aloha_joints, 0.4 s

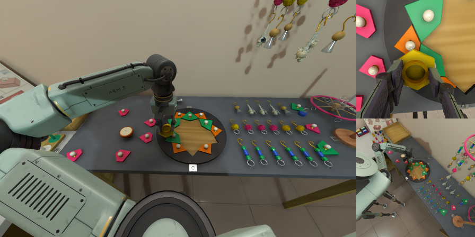R joints -60 110 70 125 -118 -94 -47, 575 -48 78, 0 1 -100, -37 -93 -1, 40. Torso joints 608. Base. Head -13 45. Camera 235 -19 462, 69 -16 -70, -23 -97 0
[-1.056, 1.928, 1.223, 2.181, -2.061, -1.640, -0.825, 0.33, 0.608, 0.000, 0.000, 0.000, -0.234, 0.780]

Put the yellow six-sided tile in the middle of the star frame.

[-0.755, 1.920, 1.276, 2.096, -2.016, -1.636, -1.044, 0.26, 0.609, 0.000, 0.000, 0.000, -0.234, 0.779]
